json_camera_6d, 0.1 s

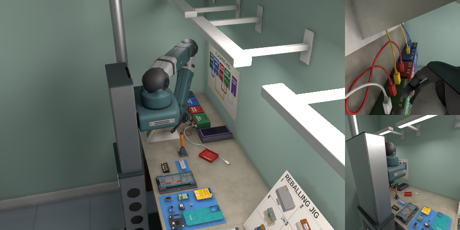R 124 48 1911, 67 47 57, -22 -61 76, 11, tips 18 28 106, 17 66 108, 6 43 75. Base. Camera 1095, -3 -85 -52
{"arm": {"position": [0.124, 0.048, 1.911], "rotation": [-0.712, 0.632, 0.305, -0.218, -0.612, 0.760], "gripper": 0.011, "thumb": [0.018, 0.028, 0.106], "index": [0.017, 0.066, 0.108], "middle": [0.006, 0.043, 0.075]}, "base": [0.000, 0.000, 0.000]}

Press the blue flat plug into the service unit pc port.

{"arm": {"position": [0.130, 0.038, 1.914], "rotation": [-0.751, 0.586, 0.304, -0.177, -0.622, 0.763], "gripper": 0.011, "thumb": [0.018, 0.028, 0.106], "index": [0.017, 0.065, 0.108], "middle": [0.006, 0.044, 0.074]}, "base": [0.000, 0.000, 0.000]}
